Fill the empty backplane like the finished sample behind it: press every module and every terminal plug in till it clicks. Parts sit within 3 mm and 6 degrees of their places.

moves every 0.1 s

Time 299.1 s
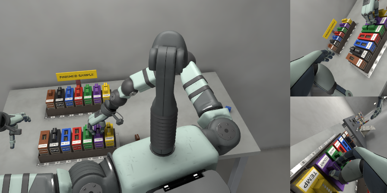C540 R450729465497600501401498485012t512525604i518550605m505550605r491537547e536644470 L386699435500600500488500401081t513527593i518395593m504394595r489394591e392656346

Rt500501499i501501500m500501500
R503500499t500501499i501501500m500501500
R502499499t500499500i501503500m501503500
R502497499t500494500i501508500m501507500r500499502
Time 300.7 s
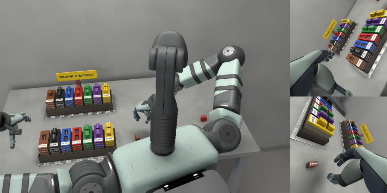C540 R501728483499600502414498551029t512518604i520561605m505560605r491534555e578639470 L386699435500600500488500401081t513527593i518395593m504394595r489394591e392656346

R559511520499522500500e545510488
R559511519500522500500e543513486
R559510519500522499500e543515483
R559509520500522499500e541518481
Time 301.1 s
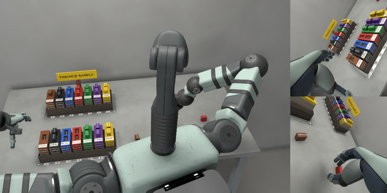C540 R525732491499600501434499575029t512518604i520561605m505560605r491534555e598645464 L386699435500600500488500401081t513527593i518395593m504394595r489394591e392656346

R559510520500522499500
R559511520500522500500
R559511519500522500500
R558510519500523499500
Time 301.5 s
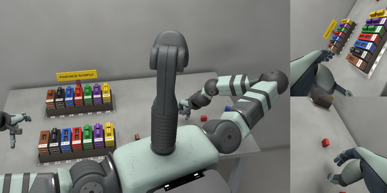C540 R549737500499600501462499592029t512518604i520561605m505560605r491534555e614655454 L387699435500600500488500401081t513527593i518395593m504394595r489394591e392656346

R558510519500523499500
R556509518500521500500
R547508514500517500500
R535506510500513499500
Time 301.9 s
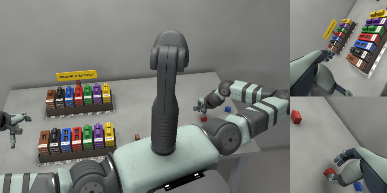C540 R570741507499600500489500599029t512518604i520561605m505560605r491534555e624668443 L387699435500600500488500401081t513527593i518395593m504394595r489394591e392656346

R519503505500508499500
R507500501
hold
R500499499
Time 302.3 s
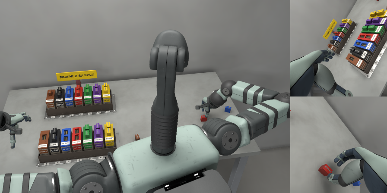C540 R573741508500600500493500600029t512518604i520561605m505560605r491534555e625671442 L386699435500600500488500401081t513527593i518395593m504394595r489394591e392656346

hold
hold
R500508499500498500500i500499500
R499516499500497500500t500504500i500496500m500496500
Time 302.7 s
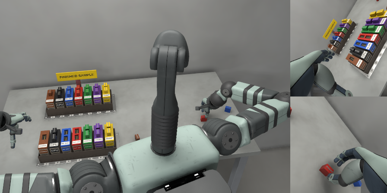C540 R573744508500600500492500600029t512518604i520560605m505560605r491534555e625670442 L387699435500600500488500401081t513527593i518395593m504394595r489394591e392656346

R499517498
R500513499i500496500m500496500
R501507499t500503500i500496500m500496500
Ri500496500m500496500
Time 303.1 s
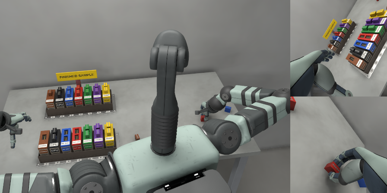C540 R572749508500600500491500600019t512523604i520555605m505555605r491534555e623668444 L387699435500600500488500401081t513527593i518395593m504394595r489394591e392656346

Rt500503500i500496500m500496500
Rt500503500i500496500m500496500
Rt500503500i500496500m500496500
Rt500499500i500496500m500496500
Rt500501500i499500500m500500499
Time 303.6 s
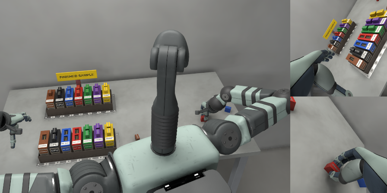C540 R572748508500600500491500600014t512524604i520550605m505550605r491534555e624668444 L387699435500600500488500401081t513527593i518395593m504394595r489394591e392656346

Rt501506498i499499499m500499499r500500499
R500500498t501512497i499498499m500498499r500500497
Ri499496499m500496499
Ri499495498m500495498
